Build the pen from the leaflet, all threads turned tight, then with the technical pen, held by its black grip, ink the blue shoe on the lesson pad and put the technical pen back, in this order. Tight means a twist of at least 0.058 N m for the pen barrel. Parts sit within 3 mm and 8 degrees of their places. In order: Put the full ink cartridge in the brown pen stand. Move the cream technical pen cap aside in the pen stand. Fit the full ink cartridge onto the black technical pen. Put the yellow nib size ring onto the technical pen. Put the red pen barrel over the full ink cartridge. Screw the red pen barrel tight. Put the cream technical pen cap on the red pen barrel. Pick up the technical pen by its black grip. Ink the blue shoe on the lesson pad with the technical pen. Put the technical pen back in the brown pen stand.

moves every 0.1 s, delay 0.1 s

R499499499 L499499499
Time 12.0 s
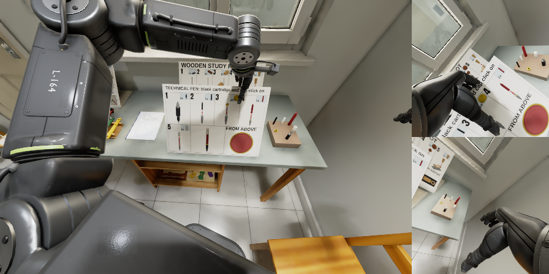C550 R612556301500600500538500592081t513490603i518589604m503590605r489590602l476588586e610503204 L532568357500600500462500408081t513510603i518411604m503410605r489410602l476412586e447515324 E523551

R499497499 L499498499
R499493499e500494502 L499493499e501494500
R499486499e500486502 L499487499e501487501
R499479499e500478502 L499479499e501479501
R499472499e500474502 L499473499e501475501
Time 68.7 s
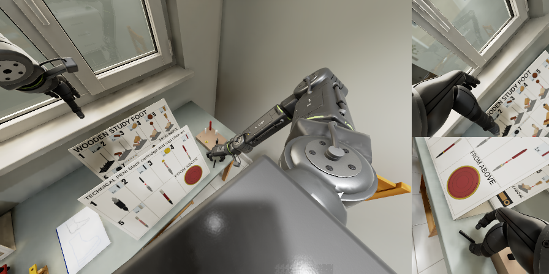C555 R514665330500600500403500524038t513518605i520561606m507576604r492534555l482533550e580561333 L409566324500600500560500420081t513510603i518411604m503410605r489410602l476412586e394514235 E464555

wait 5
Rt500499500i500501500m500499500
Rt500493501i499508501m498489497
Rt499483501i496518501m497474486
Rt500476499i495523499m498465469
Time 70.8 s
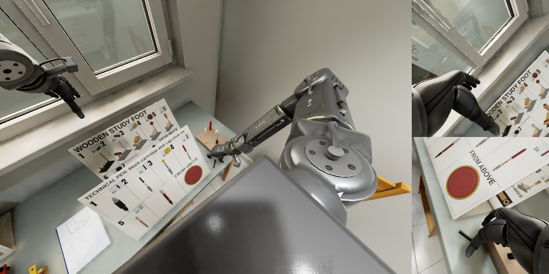C555 R514665329500600500403500524032t513508607i513569593m505536563r492534555l482533550e580561333 L409566324500600500560500420081t513510603i518411604m503410605r489410602l476412586e394514235 E464555

Rt499501488i501490499
Rt500508491i501492500
Rt501510495
Rt501510498i500496500
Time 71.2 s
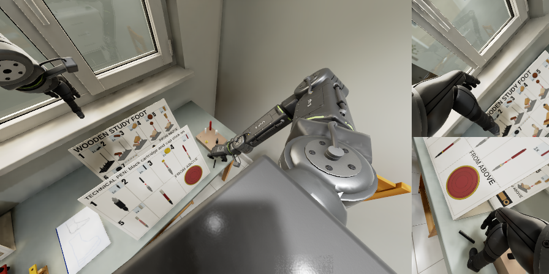C555 R514665329500600500403500524023t513511592i514557592m505536563r492534555l482533550e580561333 L409566324500600500560500420081t513510603i518411604m503410605r489410602l476412586e394514235 E464555

Rt501511499
Rt500505500
Rt500504498i501492497m500500498r500500499l501500499
Rt500499500i500499500m500501500r500500501
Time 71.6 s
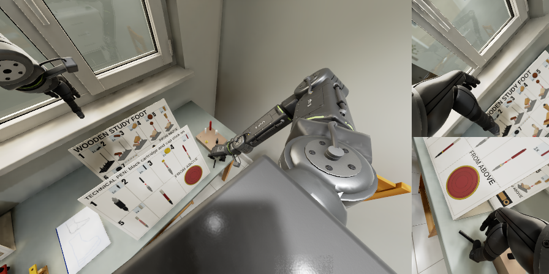C555 R514665329500600500403500524011t514521591i515555591m505536562r492534555l482533550e580561333 L409566324500600500560500420081t513510603i518411604m503410605r489410602l476412586e394514235 E464555

Rt501503500r500500501
Rt501504499i501498499m500500501r499500500
Rt501500500i500501500r499500500l500500501
Rt500501500
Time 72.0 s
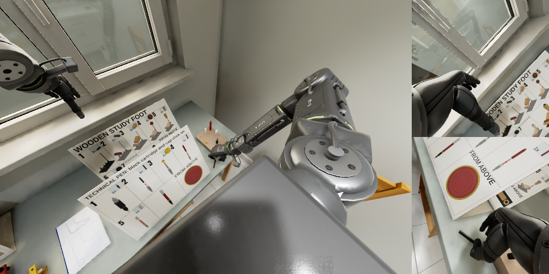C555 R514665329500600500403500524007t515525590i515552590m505537562r491534555l483533550e580561333 L409566324500600500560500420081t513510603i518411604m503410605r489410602l476412586e394514235 E464555

Rt500500501i499503501
Rr501500500
R499503498
R497507498501499500500
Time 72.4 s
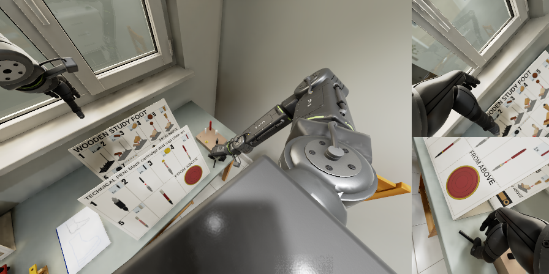C555 R514665329500600500403500524008t515524591i515554591m505536562r492534556l482533550e580561333 L409566324500600500560500420081t513510603i518411604m503410605r489410602l476412586e394514235 E464555

R497510497
R497511497500499499500e496511500
R497511498500499499500
R497511498
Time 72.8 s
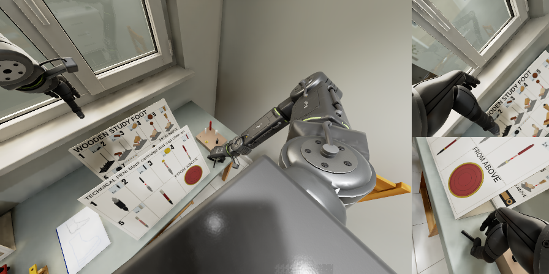C555 R513669329500600500403500523008t515524591i515554591m505536562r492534556l482533550e578565333 L409566324500600500560500420081t513510603i518411604m503410605r489410602l476412586e394514235 E464555

R497511497501499500500
R497510497500499500500
R498507498
hold
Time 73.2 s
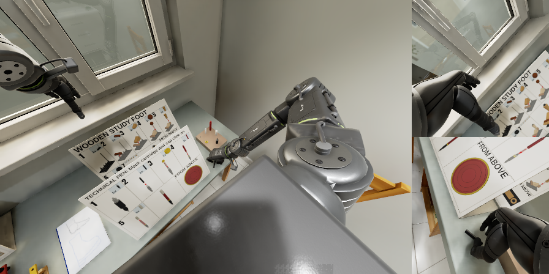C555 R512673328500600500402500522008t515524591i515554591m505536562r492534556l482533550e576568333 L409566324500600500560500420081t513510603i518411604m503410605r489410602l476412586e394514235 E464555

hold
hold
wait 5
R500503499e502506497
R500507499501499500500
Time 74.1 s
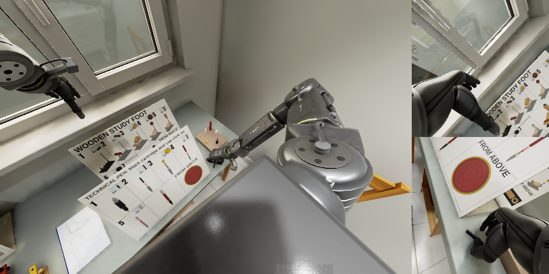C555 R512673328500600500402500522008t515524591i515554591m505536562r492534556l482533550e576568333 L409566324500600500560500420081t513510603i518411604m503410605r489410602l476412586e394514235 E464555

R500510499
R500509499501499501500
R500507499
R500506500
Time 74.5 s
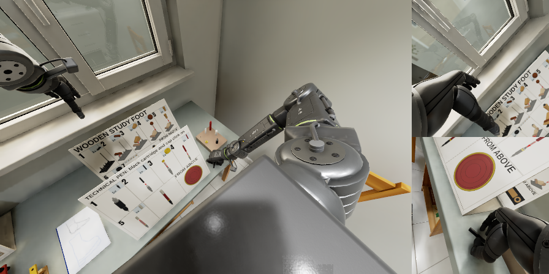C555 R512677328500600501402500521008t515524591i515554591m505536562r492534556l482533550e577572332 L409566324500600500560500420081t513510603i518411604m503410605r489410602l476412586e394514235 E464555

hold
hold
hold
Rt500502500i500498501
Rt500505500i501496501
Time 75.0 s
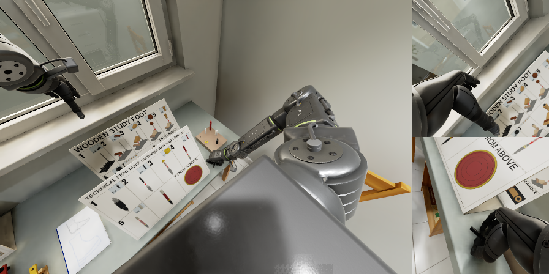C555 R512678329500600501402499521008t515525590i515554591m505536562r492534556l482533550e577573331 L409566324500600500560500420081t513510603i518411604m503410605r489410602l476412586e394514235 E464555

Ri501495500
Ri501495500
Ri500495500
Rt500501500i500496501
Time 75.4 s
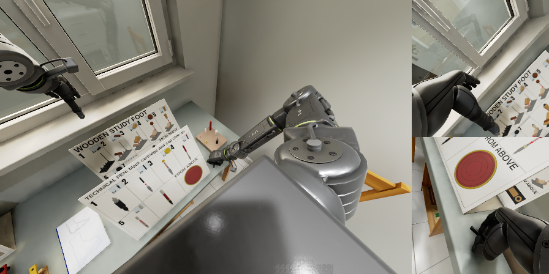C555 R512678329500600501402499521000t515529590i516548591m505536562r492534556l482533550e577573331 L409566324500600500560500420081t513510603i518411604m503410605r489410602l476412586e394514235 E464555

Rt500502500i500496500
Rt500500499i500499499
Rt500503498i500498498m500500498r500500498l500500498
Rm500500497
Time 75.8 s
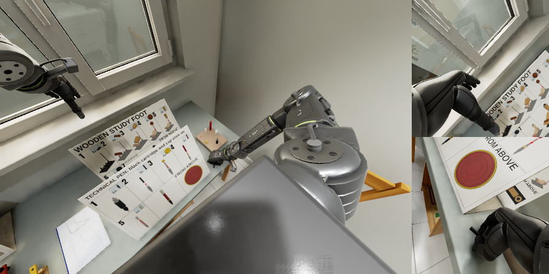C555 R512678329500600501402500521000t515530590i516546591m505536562r492534555l482533550e577573331 L409566324500600500560500420081t513510603i518411604m503410605r489410602l476412586e394514235 E464555

Rt500504498i500496499r500500497
Rm500500497l501500498
Rr500500498
Ri501497499m500500497r500500498l500500498
